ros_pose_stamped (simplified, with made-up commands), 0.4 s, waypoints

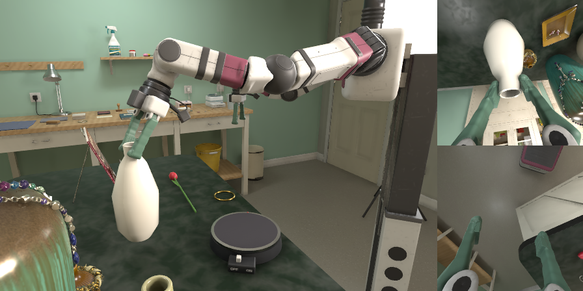R 563 -211 170, 0 0 -100, 0 100 0, 100. L 531 615 265, 25 44 -87, -88 48 -1, 34. Camera 120 1104 451, 37 -88 -28, -92 -38 -1
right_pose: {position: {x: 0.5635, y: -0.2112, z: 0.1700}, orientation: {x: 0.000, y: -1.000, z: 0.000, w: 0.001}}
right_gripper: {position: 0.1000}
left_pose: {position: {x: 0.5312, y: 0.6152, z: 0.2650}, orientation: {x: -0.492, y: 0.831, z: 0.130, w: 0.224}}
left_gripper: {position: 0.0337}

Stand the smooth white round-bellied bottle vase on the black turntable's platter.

right_pose: {position: {x: 0.5622, y: -0.2117, z: 0.1707}, orientation: {x: 0.000, y: -1.000, z: 0.000, w: 0.000}}
left_pose: {position: {x: 0.4717, y: 0.5796, z: 0.2839}, orientation: {x: -0.548, y: 0.796, z: 0.147, w: 0.212}}
left_gripper: {position: 0.0000}
